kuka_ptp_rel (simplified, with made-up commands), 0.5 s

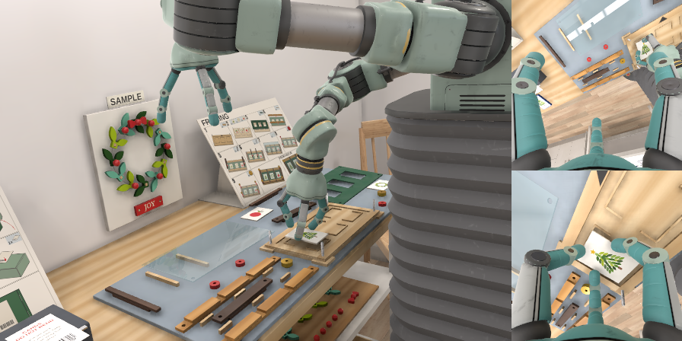R joints 74 -9 -106 92 -149 97 78, 395 138 54, 22 0 -98, -98 0 -22, 46, tips 0 -26 144, 31 13 146, -30 13 146. L joints 105 51 -88 96 -126 129 -90, 498 312 352, 0 0 -100, 0 -100 0, 142, tips 0 82 147, 71 -41 147, -71 -41 147. Torso joints 434. Base. Camera -139 964 492, 59 -75 -28, -80 -59 -9

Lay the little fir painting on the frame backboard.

R: PTP_REL {A1 -1.22, A2 -0.04, A3 -0.20, A4 -1.67, A5 0.14, A6 -0.58, A7 -0.11}
R: GRIP(31.6)
